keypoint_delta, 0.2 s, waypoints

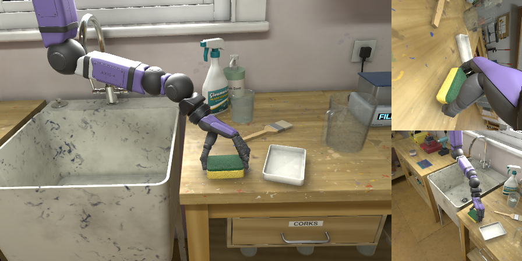R 59 470 679, 0 88 -48, 100 1 2, 90, tips 15 -5 122, 22 101 120, 4 99 123, -13 98 120, -28 98 100. Base. Camera 488, -2 47 88, 100 4 0

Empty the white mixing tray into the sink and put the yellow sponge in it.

R500500500517500500483500500t500503500i500501499m500499500r500498500l500498501 B500500500
